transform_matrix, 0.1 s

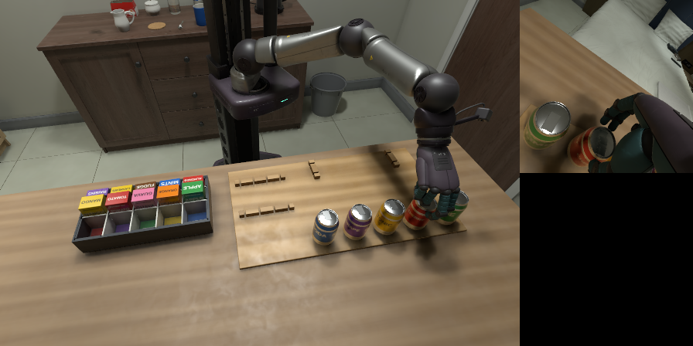R 753 84 99, 0 1 -100, 90 -43 0, 49, tips 15 14 124, 23 79 126, 6 78 126, -10 40 66, -21 39 59. Base. Camera 905 -419 623, -59 31 -74, 49 87 -3
matrix: 0.433 0.902 0.004 0.753 0.901 -0.433 0.008 0.084 0.009 0.000 -1.000 0.099; gripper: 0.049; thumb: 0.015 0.014 0.124; index: 0.023 0.079 0.126; middle: 0.006 0.078 0.126; ring: -0.010 0.040 0.066; little: -0.021 0.039 0.059
base: 0.000 0.000 0.000

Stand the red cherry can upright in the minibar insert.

matrix: 0.432 0.902 0.003 0.752 0.902 -0.432 0.007 0.084 0.008 0.000 -1.000 0.099; gripper: 0.045; thumb: 0.015 0.013 0.124; index: 0.023 0.074 0.126; middle: 0.006 0.077 0.126
